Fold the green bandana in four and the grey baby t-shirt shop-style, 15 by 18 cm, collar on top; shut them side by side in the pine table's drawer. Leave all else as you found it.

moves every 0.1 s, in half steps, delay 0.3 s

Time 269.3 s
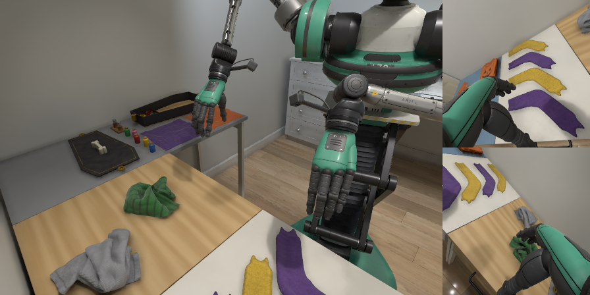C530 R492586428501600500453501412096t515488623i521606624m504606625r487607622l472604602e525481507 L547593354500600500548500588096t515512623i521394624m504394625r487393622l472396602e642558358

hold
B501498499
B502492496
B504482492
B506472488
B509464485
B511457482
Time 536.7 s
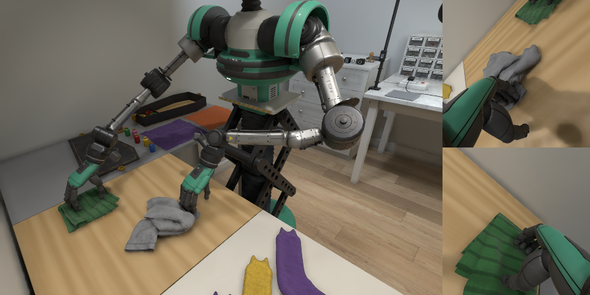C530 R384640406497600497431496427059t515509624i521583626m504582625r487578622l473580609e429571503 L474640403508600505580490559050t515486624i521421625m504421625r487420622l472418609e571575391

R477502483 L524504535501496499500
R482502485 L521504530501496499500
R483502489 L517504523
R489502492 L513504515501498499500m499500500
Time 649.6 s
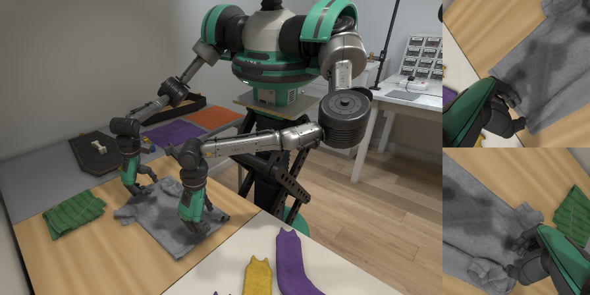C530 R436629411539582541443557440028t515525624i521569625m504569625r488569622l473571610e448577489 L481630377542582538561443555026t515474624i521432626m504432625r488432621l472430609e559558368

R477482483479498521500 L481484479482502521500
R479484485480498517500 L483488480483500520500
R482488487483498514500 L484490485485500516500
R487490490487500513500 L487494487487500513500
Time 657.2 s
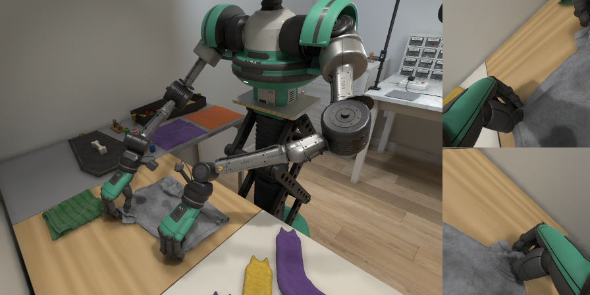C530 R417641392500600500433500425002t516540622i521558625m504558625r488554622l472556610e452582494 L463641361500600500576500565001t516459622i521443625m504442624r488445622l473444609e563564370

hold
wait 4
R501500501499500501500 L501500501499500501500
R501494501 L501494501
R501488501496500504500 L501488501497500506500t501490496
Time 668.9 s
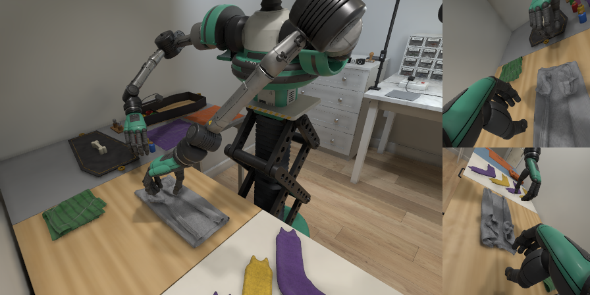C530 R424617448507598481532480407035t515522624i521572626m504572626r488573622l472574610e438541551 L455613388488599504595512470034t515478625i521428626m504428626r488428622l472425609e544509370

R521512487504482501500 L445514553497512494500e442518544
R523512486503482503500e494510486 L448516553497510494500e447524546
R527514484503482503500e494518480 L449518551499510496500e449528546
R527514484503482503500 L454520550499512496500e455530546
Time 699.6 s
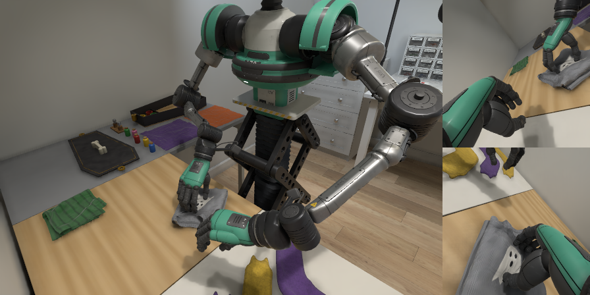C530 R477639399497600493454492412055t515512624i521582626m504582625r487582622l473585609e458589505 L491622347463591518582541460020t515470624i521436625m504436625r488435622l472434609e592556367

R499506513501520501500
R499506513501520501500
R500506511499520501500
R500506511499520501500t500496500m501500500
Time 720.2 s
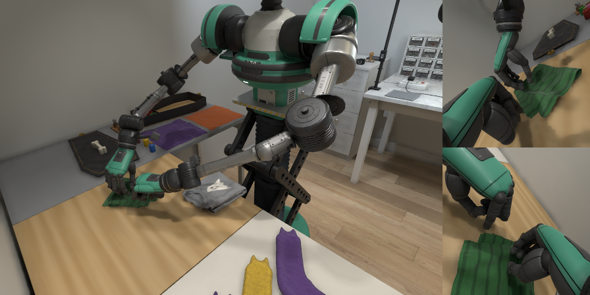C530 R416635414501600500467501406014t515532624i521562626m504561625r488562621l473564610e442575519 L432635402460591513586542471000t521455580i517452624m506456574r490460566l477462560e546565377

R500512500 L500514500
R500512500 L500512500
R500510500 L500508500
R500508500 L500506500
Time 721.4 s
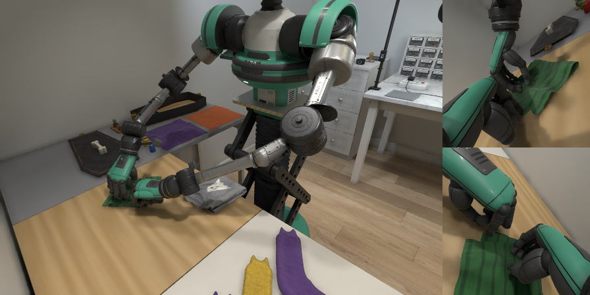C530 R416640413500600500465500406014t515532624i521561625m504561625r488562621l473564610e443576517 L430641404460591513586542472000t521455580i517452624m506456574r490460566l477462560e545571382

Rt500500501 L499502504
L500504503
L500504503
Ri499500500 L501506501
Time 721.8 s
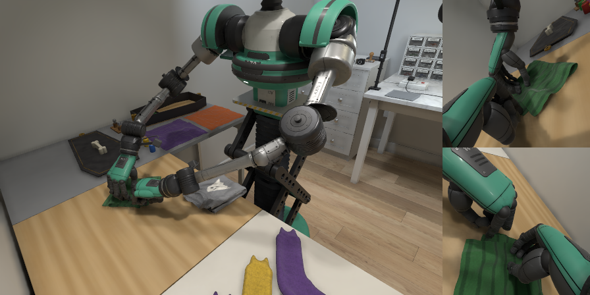C530 R416640413500600500465500406014t515532624i521561625m504561625r488562621l473564610e443576517 L430641405460591513586542472000t521455580i517452624m506456574r490460566l477462560e544571382

Rt501500500 L500506500i500501500
hold
hold
hold
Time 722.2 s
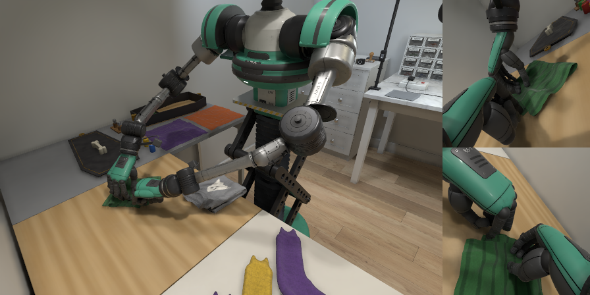C530 R416640413500600500465501406014t515533625i521561625m504561625r488562621l473564610e443576517 L430642405460591513586542472000t521455580i517451624m506456574r490460566l477462560e544571382

hold
Rt500499499
R497502500500502500500
R496502499i501500500
R493502499500504500500
R493502499500506500500
R491502497500506500500r500498500l500498500
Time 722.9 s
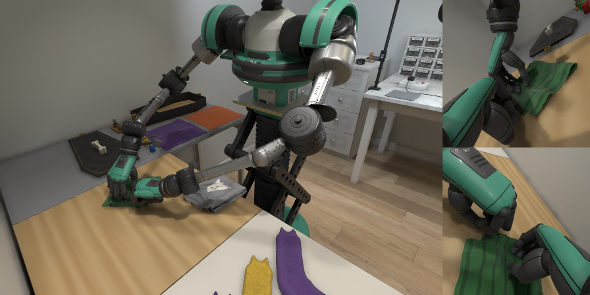C530 R416640413500600500464500407014t515532624i521561625m504561625r488562621l473564610e443577517 L430642405460591513586542472000t521455580i517452624m506456574r490460566l477462560e544571382

R491502497500506500500t500504499i499498499m500499499r500494500l500494500
R489502497500506500500t501508498i499496499m500498499
R489502497500508500500t501509498
R487500496500508500500t501507498i500497499
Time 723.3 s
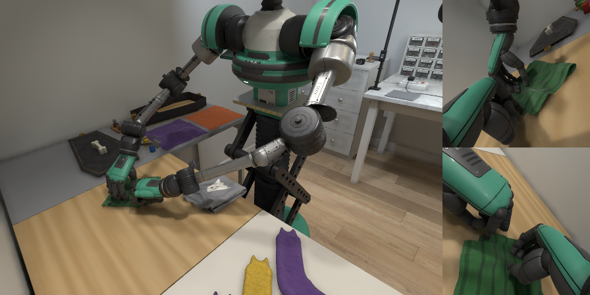C530 R415640413500600500461500408014t515532624i521560625m504561625r488561622l472563610e443577517 L430642405460591513586542472000t521455580i517452624m506456574r490460566l477462560e544571383

R487500496500506500500t500503499i500499500m500499500r500499500
R487500496500506500500t500499500r500499500l500499500
R489500497t499496502i500502501m500500501 Li500500499
R490500499500504500500t499496502r500499500
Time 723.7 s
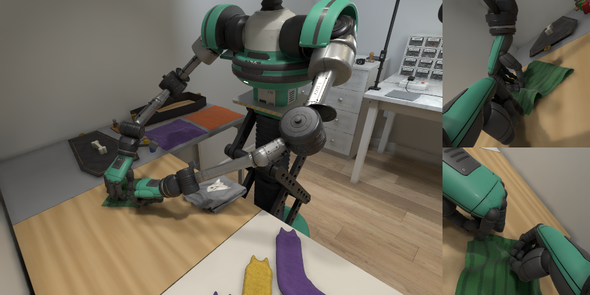C530 R413641413501600500457500410001t516541622i521556624m504559624r488556621l472558610e444577516 L430642405460591513586542472000t521455580i517452624m506456574r490460566l477462560e544571382

R493500499t500496502r500499500l500499500
Rr500498500 Li500502499
Rt500499500l500498500
Li501503499
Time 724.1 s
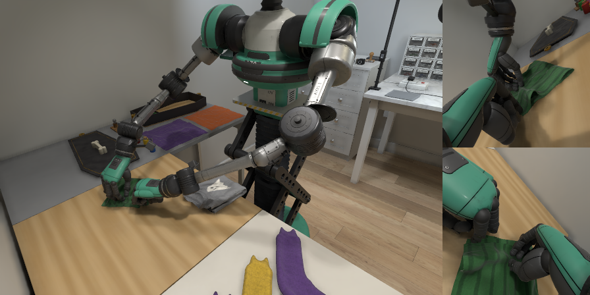C530 R411641412501600500454500411006t515537623i521557624m504558625r488555621l472557610e444577514 L430642405460591513586542472000t521455580i517452624m506456574r490460566l477462560e544572383

Rt500499500 Li501505498
Li501507498
Ri500501501 Li501508497
L503504500i502511496
Rt499498501 L501502499i502511495
L503500497
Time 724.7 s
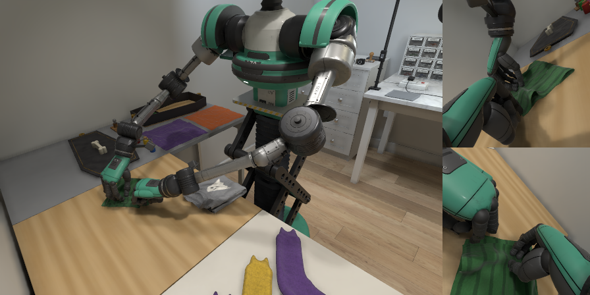C530 R411640412501600500454500411007t516536624i521557624m504558625r488553621l472555610e444577514 L430642405459591513586542472000t521455580i517453624m506456574r490460566l477462560e544572383

Rt500499500 L503496497i501509496
Ri500501500m500499500r500499500 L503490497i501507496
L500484500i501504498
L500480503i499496502
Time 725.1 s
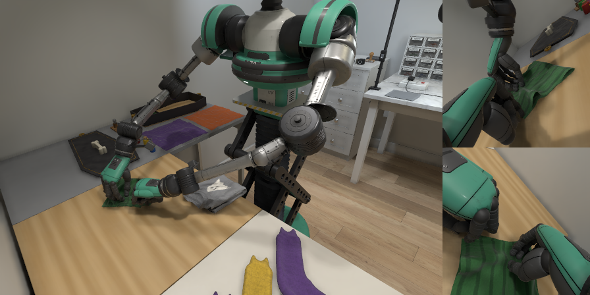C530 R411640412501600500454500411008t515535624i521557625m504558625r488553621l472555610e444577514 L430641405460591513586542472000t521456580i519461621m506456574r490460566l477462560e544571382

L500476503i499493504
L501478504i499494503
L501480504i499497501
L501486504i499498501
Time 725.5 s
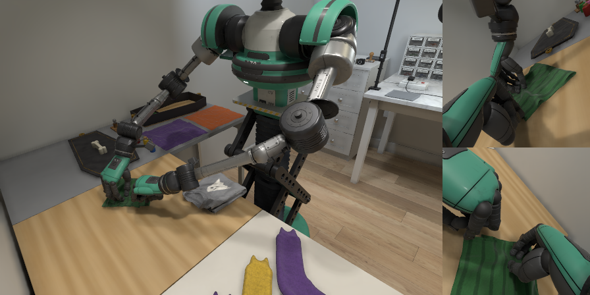C530 R411640412501600500454500411008t515535624i521557625m504558625r488553621l472555610e444577514 L430638405460591513586542472000t521456580i518459622m506456574r490460566l477462560e544568380

L501490501i499497501
hold
hold
hold
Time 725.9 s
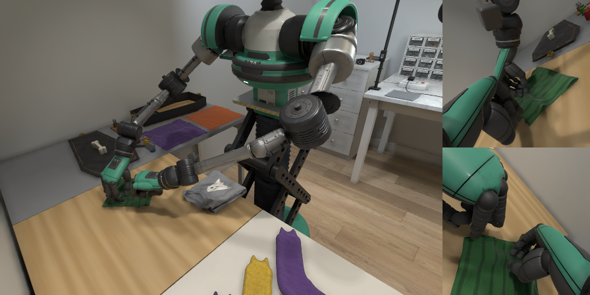C530 R411640412501600500454500411008t515535624i521557625m504558625r488553621l472555610e444577514 L431635405460591513586542472000t521456580i517454624m506456574r490460566l477462560e543563377

R500498500 L504494499501498501500
R500494500 L508488497501496501500
R500486500 L516482493500492503500
R500482500 L523476491500490503500
R500480500t500498501i500504501m500504501r500506500l500508500 L531468486500488503500
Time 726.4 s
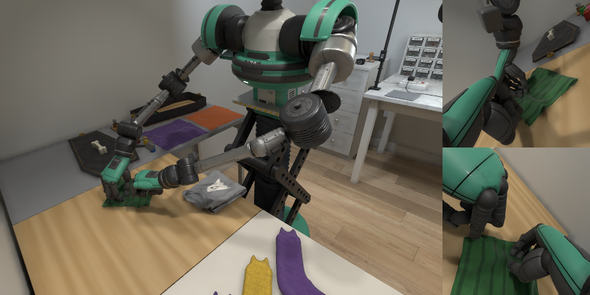C530 R411640412501600500454501411008t515535624i521557625m504558625r488553621l472555610e444577514 L431634406460591513586542472000t521456580i517453624m506456574r490460566l477462560e543562376

R500480500t500497501m500505501r500509500l499509500 L537462483501488504500e514436469
R500482500499498501500t500492500i500509500m500510500r500514500l500512500 L541460478501484504500e518434470
R501486501499492501500t500487500i500513500m500513500r500515500l500511500 L544460478501480504500
R503490506499488501500t500484500i500517500m500515500r500517500l501516500 L549456476500476503500
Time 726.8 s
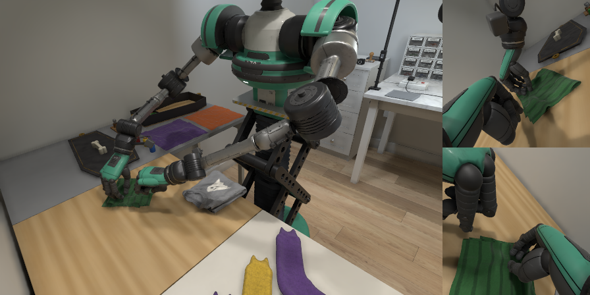C530 R411638412501600500454501411009t515534624i521559625m504558625r488554621l472557610e443577515 L435629404457590510587544478000t521456580i517453624m506456574r490460566l477462560e545553371

R504490507500484500500t500485500i500515500m500514500r500512500l500514500 L552454473500474503500
R509492511500484500500r500510500l501510499 L555454470500472503500e549462478
R509492511499482501500l500506499 L556454468500472503500e558478481
R510496513497482500500 L556454468500472503500e571490483
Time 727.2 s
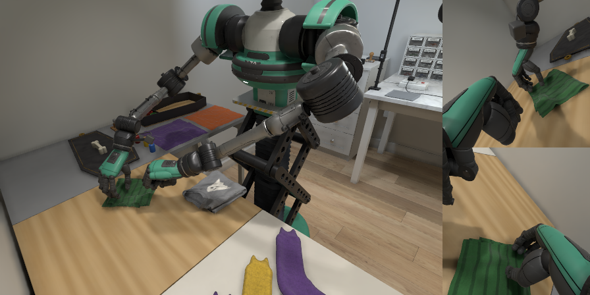C530 R411635412500600499458499409037t515521625i521573626m504573626r488572622l472573610e442575516 L444621399453588505588547491000t521456580i517453624m506456574r490460566l477462560e550540365

R509498511499484499500 L555454467499472504500
R507498510499484499500 L552460467499472504500
R507500510499482501500 L549460467499470507500
R506500508499482501500 L548462469497470506500
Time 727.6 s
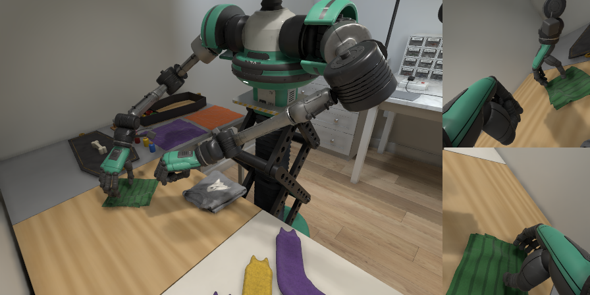C530 R412633415499600499469499405055t515512624i521582626m504582625r488582621l472584609e441573519 L455612392451587495587549508000t521456580i517453624m506456574r490460566l477462560e561535361

R507502507497482500500 L549464470497470506500
R506502506499482499500 L548464469497470506500e541492498
R506502508499482499500 L546466467497470506500e541500501
R504502507500484500500 L541470470499474504500e542508503
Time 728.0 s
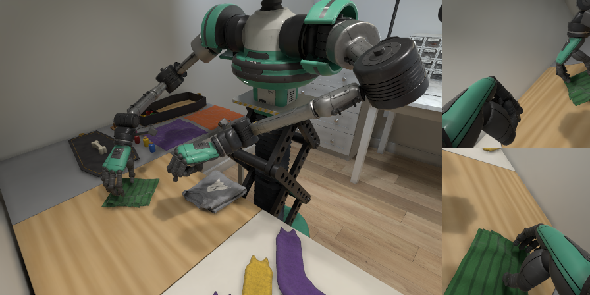C530 R414634416499600498481498402055t515512624i521582626m504582625r488582621l472584609e440572522 L465603385450585484581552525000t521456580i517453624m506456574r490460566l477462560e573533360

R503502506499486501500 L537476474499478504500
R504504504500490500500 L528482480499482504500
R503502503499492499500 L520486486499486501500
L510492493
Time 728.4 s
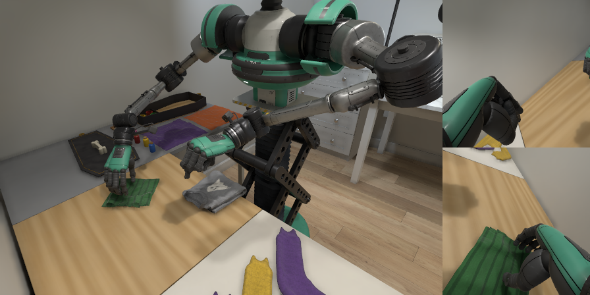C530 R415634418500600496493496400055t515512624i521582626m504582625r488582621l472584609e439571523 L475596378451583473573556539000t521456580i517453624m506456574r490460566l477462560e582533360

hold
L500500500499500501500
L500500500
hold
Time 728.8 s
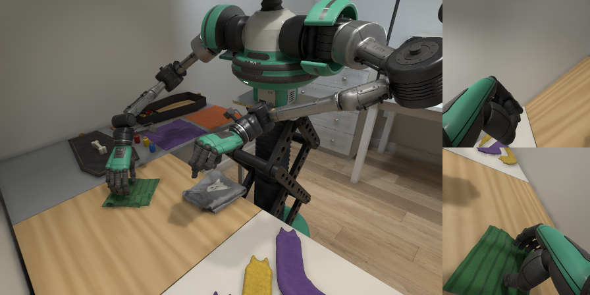C530 R416635418500600496499496400055t515512624i521582626m504582625r488582621l472584609e439571523 L479594375453582468568557546000t521456580i517453624m506456574r490460566l477462560e586534360

hold
R500500500
hold
R500502500
R500504500
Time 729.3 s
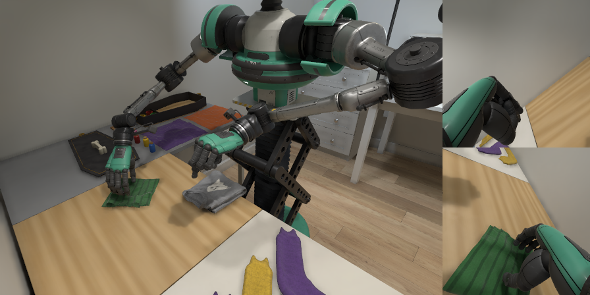C530 R416635418500600496499496400055t515512624i521582626m504582625r488582621l472584609e439571523 L479594375453582467568558546000t521456580i517453624m506456574r490460566l477462560e586534360

R500508500501500501500
R500510500
R500510500
R500512500503500500500
R500514500
